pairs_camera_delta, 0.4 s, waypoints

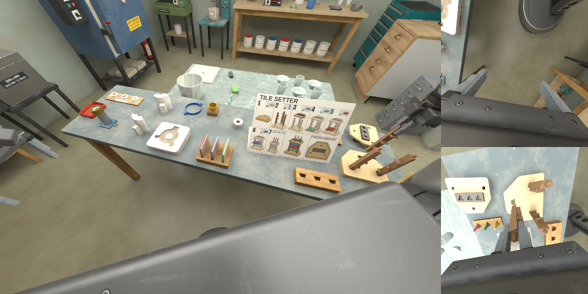R 709 -69 588, -1 58 81, -19 80 -57, 16. L -452 69 352, 0 58 81, -10 81 -58, 110. Base. Camera 671, 0 -58 -81

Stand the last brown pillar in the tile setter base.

R: position x=+12 y=+21 z=+31 rotation rx=+0.0 ry=+3.6 rz=+4.2 grip=-7 | L: position x=-1 y=+0 z=+0 | base forward=+0 left=+0 turn_left=+0.0
